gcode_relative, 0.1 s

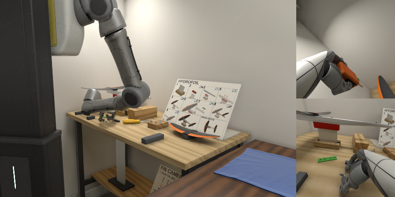R 502 -99 12, 38 27 -88, 61 -79 2, 11, tips 16 31 122, 18 71 124, 7 47 80, -11 44 71. L 730 -12 648, 39 -9 -92, -82 42 -39, 36, tips 14 -24 134, 25 -76 136, 7 -77 136, -11 -67 130. Base. Camera -829 -554 391, 97 14 -17, 15 -99 0

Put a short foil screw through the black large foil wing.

T2 G91 G1 X0.0 Y0.0 Z0.0 A0.0 B0.0 C0.0 S20.6
